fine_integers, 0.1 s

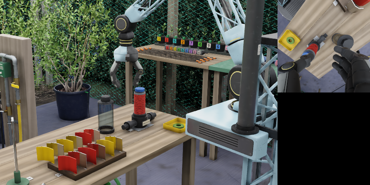R 687 83 236, -1 0 -100, 63 78 0, 60, tips 0 -43 176, 30 40 178, 0 40 178, -30 41 178. Camera -770 1302 745, 72 -64 -28, -66 -75 0
68672,8313,23647,-10445,-29558,44,6027,0,-4315,17580,3034,4011,17814,0,4041,17819,-3034,4086,17805

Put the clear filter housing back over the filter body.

69127,9736,23501,-4605,-31021,63,5989,0,-4323,17570,3034,3964,17811,0,4002,17813,-3034,4040,17784
